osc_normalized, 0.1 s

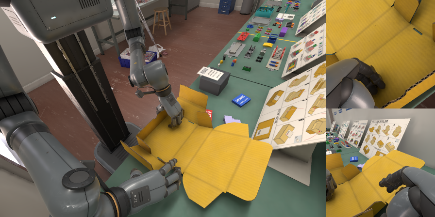R 523 -164 916, -35 52 -78, 75 65 10, 96, tips 17 -13 122, 29 105 124, 6 106 125, -18 107 121. L 398 51 826, -29 -1 -96, -96 1 29, 50, tips 17 -11 123, 26 -77 124, 6 -78 124, -15 -75 121. Base. Camera 664 -266 1347, -45 51 -73, 80 60 -6

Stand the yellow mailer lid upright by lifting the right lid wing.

[0.035, -0.018, -0.019, 0.059, 0.050, -0.079, -1.00, 0.000, 0.000, 0.000, 0.000, 0.000, 0.000, 0.000, 0.000, 0.000, 0.000, 0.000, 0.000, 0.000, 0.000, 0.000, 0.000, 0.000, 0.000, -0.05, 0.000, 0.000, 0.000, 0.000, 0.000, 0.000, 0.000, 0.000, 0.000, 0.000, 0.000, 0.000, 0.000, 0.000, 0.000]
